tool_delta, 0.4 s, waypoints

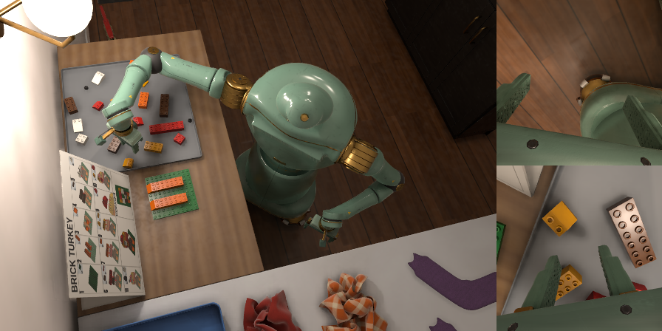R -288 1254 637, 0 100 -1, -82 1 58, 45. L 480 1628 444, 0 100 -1, -87 0 50, 110. Base. Camera 2122, 10 90 42, 99 -11 0

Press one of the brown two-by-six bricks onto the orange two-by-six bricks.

R494572511499499467500 L500500500 B500500500
